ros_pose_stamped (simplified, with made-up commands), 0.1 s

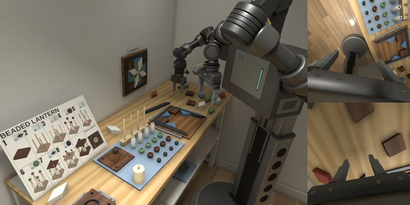R 180 -619 68, 0 1 -100, -54 84 0, 56. L 316 -19 334, 0 0 -100, 0 -100 0, 110. Base. Camera 838 773 779, -28 -84 -47, -95 31 3
right_pose: {position: {x: 0.1799, y: -0.6189, z: 0.0684}, orientation: {x: -0.284, y: 0.959, z: 0.003, w: 0.001}}
right_gripper: {position: 0.0561}
left_pose: {position: {x: 0.3162, y: -0.0192, z: 0.3338}, orientation: {x: -1.000, y: -0.001, z: 0.000, w: 0.000}}
left_gripper: {position: 0.1100}
base: {forward: 0.0000, left: 0.0000, turn_left: 0.000}

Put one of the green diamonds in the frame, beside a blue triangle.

right_pose: {position: {x: 0.1408, y: -0.6715, z: 0.0681}, orientation: {x: -0.272, y: 0.962, z: 0.003, w: 0.001}}
left_pose: {position: {x: 0.3164, y: -0.0190, z: 0.3333}, orientation: {x: -1.000, y: 0.000, z: 0.000, w: 0.000}}
